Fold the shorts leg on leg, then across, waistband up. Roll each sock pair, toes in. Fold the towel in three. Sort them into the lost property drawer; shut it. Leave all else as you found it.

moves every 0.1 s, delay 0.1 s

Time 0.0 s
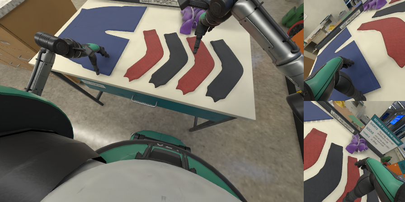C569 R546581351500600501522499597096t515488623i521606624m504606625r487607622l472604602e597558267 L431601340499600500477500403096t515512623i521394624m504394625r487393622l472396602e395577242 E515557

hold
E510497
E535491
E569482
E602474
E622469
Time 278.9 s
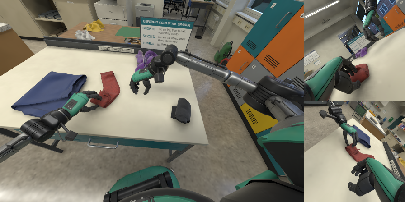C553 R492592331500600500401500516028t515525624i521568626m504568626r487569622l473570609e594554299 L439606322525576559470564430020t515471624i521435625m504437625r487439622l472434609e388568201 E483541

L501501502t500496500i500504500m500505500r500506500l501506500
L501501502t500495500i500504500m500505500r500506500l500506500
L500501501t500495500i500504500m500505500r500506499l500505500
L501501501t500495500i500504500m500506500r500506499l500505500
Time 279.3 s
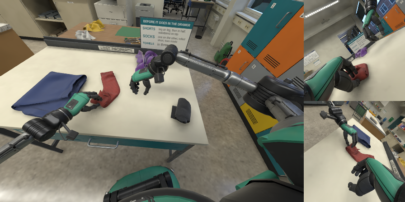C553 R492592331500600500401500516028t515525624i521568626m504568626r487569622l473570609e594554299 L439607323525576559470564430010t516466625i521439625m504443626r487446622l472442609e388569202 E483541

L501501501t499495500i500504500m500506500r500506500l500506500
L501501501t499495500i500504501m500506500r500505500l500506500
L500501501t500494499i500505500m500507499l500506500
Lt500492500i500507500
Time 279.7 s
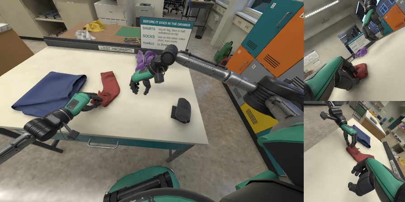C553 R492592332500600500401500516028t515525624i521568626m504568626r487569622l473570609e594554299 L440607323525576559470564430004t515464625i521442626m504448627r487452622l472448610e389569202 E483541

L500500500t500495499i500508499
Lt500496498i500509498m501504498
Lt501485495i499509497m501507497
Lt502470489i498514494m501510495
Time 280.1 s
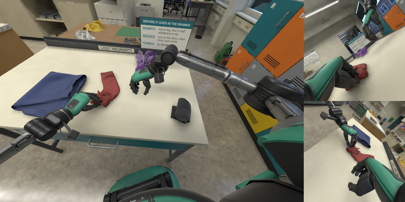C553 R492592332500600500401500516028t515525624i521568626m504568626r487569622l473570609e594554299 L440607324525576559470565430002t515465626i521448626m504449627r487453621l472451609e389569202 E483541

Lt505458480i498520490m501514493
Lt506456477i499523489m502515492
hold
hold
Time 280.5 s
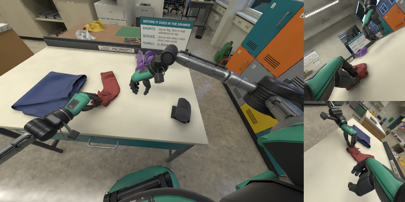C553 R492592331500600500401500516028t515525624i521568626m504568626r487569622l473570609e594554299 L440607323525576559470564430000t516463626i520446626m506449628r487453621l472451609e389569202 E483541

Lt505457477
hold
L500498499499500500500
L500496498497500501500
L500493497495500502500
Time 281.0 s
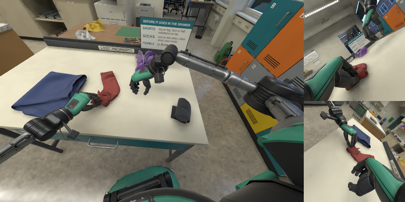C553 R492592331500600500401500516028t515525624i521568626m504568626r487569622l473570609e594554299 L440607323525578558470563429000t515462626i520446626m504449628r487453621l472451609e388568202 E483541

L500491496493500503500
L500489495491500504500
L500490492489500505500e490477506
L500491490489500505500
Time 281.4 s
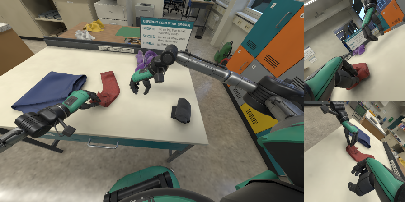C553 R492592331500600500401500516028t515525624i521568626m504568626r487569622l473570609e594554299 L440603320521585548467552421000t515462626i520446626m504449628r487453621l472451609e385561204 E483541

L500493490489499505500
L501494489489499505500
L501494488489499504500
L501495488489499504500
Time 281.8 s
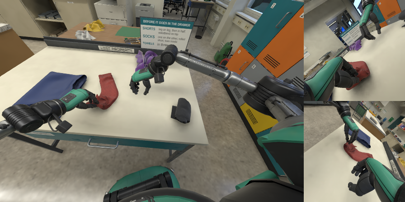C553 R492593332500600500401500516028t515525624i521568626m504568626r487569622l473570609e594554299 L439601315514593534465537414000t515462626i520446626m504449628r487453621l472451609e383556205 E483541

L501497487490499505500
L501497487490500505500
L501498488491500504500
L501498491493499503500
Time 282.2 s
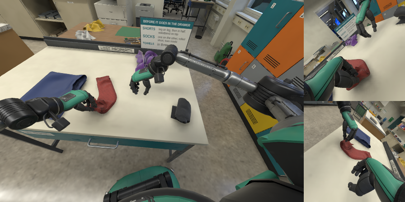C553 R492593332500600500401500516028t515525624i521568626m504568626r487569622l473570609e594554299 L440600310508597521464523409000t515462626i520447626m504449628r487453621l472451609e382554206 E483541

L500499493495499502500
L500499496497500501500
hold
hold
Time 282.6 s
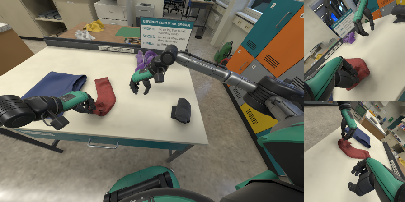C553 R492593332500600500401500516028t515525624i521568626m504568626r487569622l473570609e594554299 L440600308507598516465518408000t515462626i520447626m504449628r487453621l472451609e382554206 E483541

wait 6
L501497501498499501500
L502495502496498502500
L503492504494497502500
L504490506492497503500
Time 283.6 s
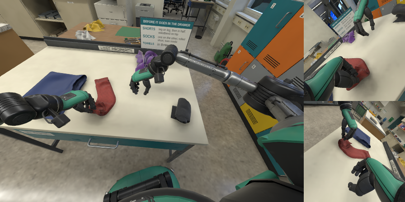C553 R492592332500600500401500516028t515525624i521568626m504568626r487569622l473570609e594554299 L440599308505599513466514407000t515462626i520447626m504449628r487453621l472451609e383555210 E483541

L504490508490496504500
L505490510489495504500
L506492511489495504500
L506494512489495504500
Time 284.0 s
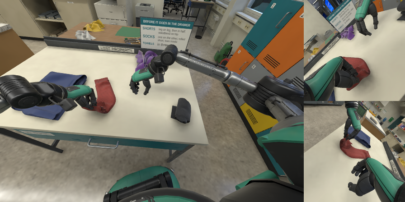C553 R492593332500600500401500516028t515525624i521568626m504568626r487569622l473570609e594554299 L442595311500600499472499404000t515462626i520447626m504449628r487453621l472451609e386558222 E483541

L505496513488495504500
L505496514488494504500
L504497515488494504500
L504498516489494503500
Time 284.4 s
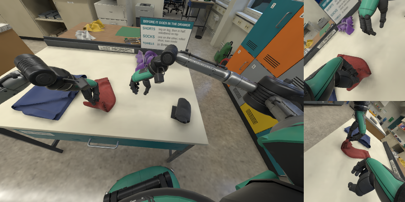C553 R492592331500600500401500516028t515525624i521568626m504568626r487569622l473570609e594554299 L443593316496598482480481404000t515462626i520447626m504449627r487453621l472451609e391558236 E483541

L503500516489494502500
L502501516489494502500
L501503517489494502500
L501505517489494502500
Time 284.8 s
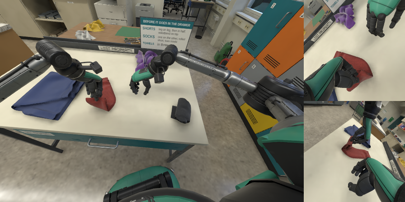C553 R492592332500600500401500516028t515525624i521568626m504568626r487569622l473570609e594554299 L444593321496594467487467406000t515462626i520447626m504449627r487453621l472451609e397558245 E483541

L501507517489493502500
L501507517489493502500
L500508516490493501500
L500509514491494501500
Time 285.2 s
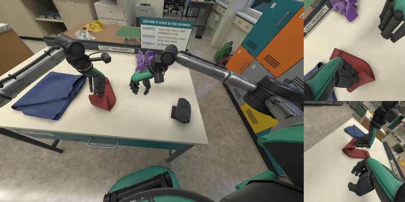C553 R492593331500600500401500516028t515525624i521568626m504568626r487569622l473570609e594554299 L444596329499587450498450414000t515462626i520447626m504449627r487453621l472451609e408556258 E483541

L499510513492494501500
L499511512493493500500
L499511511494494500500
L499510509495495500500
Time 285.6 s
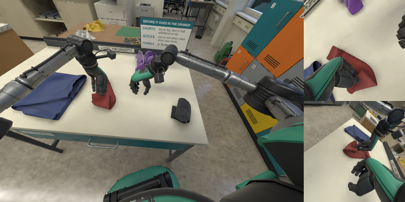C553 R492593331500600500401500516028t515525624i521568626m504568626r487569622l473570609e594554299 L444600333504581441505441420000t515462626i520447626m504449627r487453621l472451609e414555263 E483541

L499507507496496500500
L499505504498497500500
L500503502
hold
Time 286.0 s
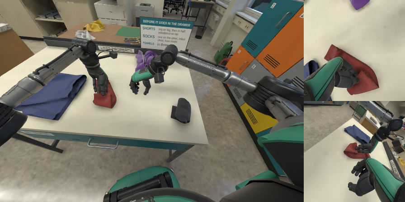C553 R492593331500600500401500516028t515525624i521568626m504568626r487569622l473570609e594554299 L444603336508577436509436424000t515462626i520447626m504449627r487453621l472451609e420554267 E483541

hold
hold
hold
L500499500499500500500
Lt505462481i499520491m501512493r500498500l500498500
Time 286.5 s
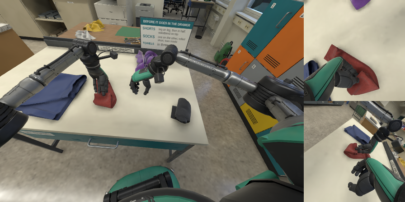C553 R492593332500600500401500516028t515525624i521568626m504568626r487569622l473570609e594554299 L444604336508577436509436424000t515462626i520447626m504449627r487453621l472451609e420554267 E483541

Lt502481492i500507496m500500497r500492501l499492500
Lt500502498i500493499m499488500r499486501l499485501
Lt500508499i500488500m499488499r500489500l500487500
Lt500511499i500489499m500490498r501492499
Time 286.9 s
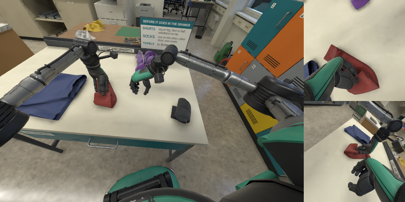C553 R492593332500600500401500516028t515525624i521568626m504568626r487569622l473570609e594554299 L444603336508576436509435424009t515464624i521441626m504439627r487441622l471438610e420554267 E483541

Li500494500m500496498r501494500l501495499
Lt500503500i500499500m500499499r500496500
hold
Li500501500
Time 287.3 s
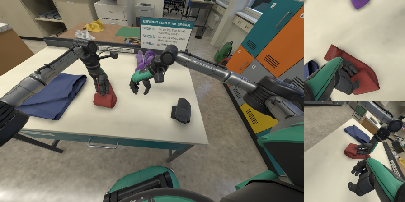C553 R492593332500600500401500516028t515525624i521568626m504568626r487569622l473570609e594554299 L444603336508576436509435424021t515472624i521435626m504435625r487435622l472433609e420554267 E483541

Lt500499500
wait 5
L499499503502500500500t500504500i500496500m500496500r500496500l500496500
L499499507504500501500t500510500i500491500m500491500r500490500l500490500
L499498510506500501500t500511500i500489500m500489500r500489500l500489500
L499496512508500501500
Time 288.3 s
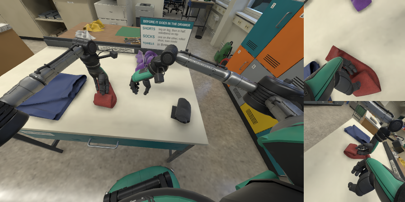C553 R492593332500600500401500516028t515525624i521568626m504568626r487569622l473570609e594554299 L444603339507579439510439421037t515479624i521427626m504427625r487427622l472424609e420553267 E483541

L499492512512500501500
L499487510514500501500e482498491
L500483506516500501500
L500480503516500501500
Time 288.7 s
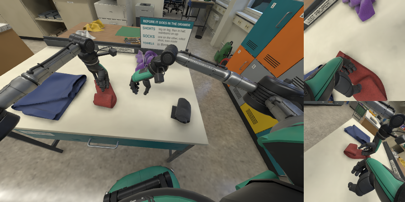C553 R492592331500600500401500516028t515525624i521568626m504568626r487569622l473570609e594554299 L443599344505589456511455411044t515482624i521424625m504423625r487424622l472421609e414553264 E483541

L501481498516500501500
L501482493516500502500
L501485488516500502500
L502487485515500501500
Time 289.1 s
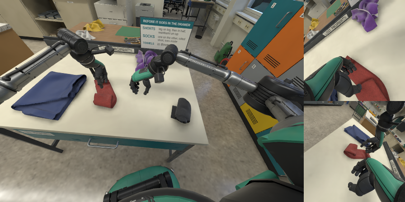C553 R492592331500600500401500516028t515525624i521568626m504568626r487569622l473570609e594554299 L443592342502598478512478403044t515482624i521424625m504423625r487424622l472421609e404554256 E483541

L501490483515500501500
L501493482515501501500
L501497481515503500500
L501499481514505500500
